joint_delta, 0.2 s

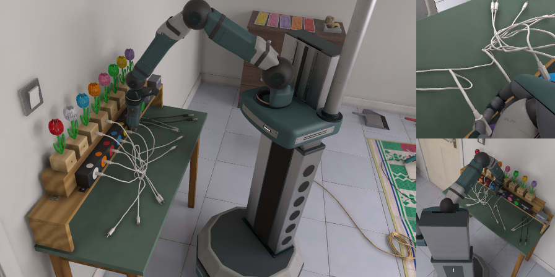R joints 39 54 93 25 -100, 460 -374 163, -20 -60 -77, 46 64 -62, 0, tips 24 36 107, 19 55 109, 7 45 63. Torso joints 730. Base. Camera 878 855 1040, -44 -68 -59, -86 50 7

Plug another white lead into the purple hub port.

R502504485505500500t498527479i506473476m500500500 B500500500
